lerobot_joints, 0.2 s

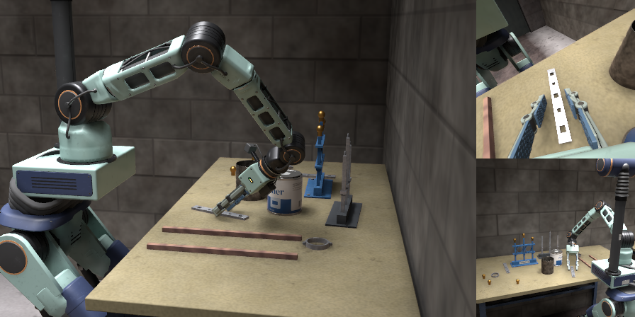R joints 14 62 32 93 -4 71 38, 360 157 25, -68 27 -68, 37 93 0, 46. Torso joints 291. Base. Camera 679 -1389 533, -18 96 -23, 98 18 0
{"j1.pos": 14.1, "j2.pos": 62.4, "j3.pos": 32.3, "j4.pos": 93.0, "j5.pos": -3.7, "j6.pos": 70.8, "j7.pos": 37.5, "grip.pos": 34, "t1.pos": 290.7, "forward.pos": 0.0, "left.pos": 0.0, "turn_left.pos": 0.0}

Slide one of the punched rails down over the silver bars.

{"j1.pos": 14.1, "j2.pos": 62.5, "j3.pos": 32.2, "j4.pos": 93.0, "j5.pos": -3.7, "j6.pos": 70.6, "j7.pos": 37.5, "grip.pos": 34, "t1.pos": 290.8, "forward.pos": -0.1, "left.pos": 0.0, "turn_left.pos": 0.0}
